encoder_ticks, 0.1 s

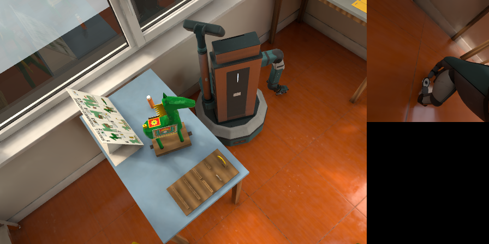R joints 85 87 95 -41 0, 113 -480 7, 0 -2 -100, 9 -100 2, 17, tips 17 24 107, 17 67 108, 6 44 66. Torso joints 105. Base. Camera -1095 300 2108, 48 4 -88, -18 -97 -14
3020,3038,3131,1586,2043,17,17,24,107,17,67,108,6,44,66,105,0,0,2048

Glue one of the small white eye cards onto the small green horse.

3020,3023,3147,1585,2043,15,17,24,106,17,65,106,6,44,67,105,0,0,2048
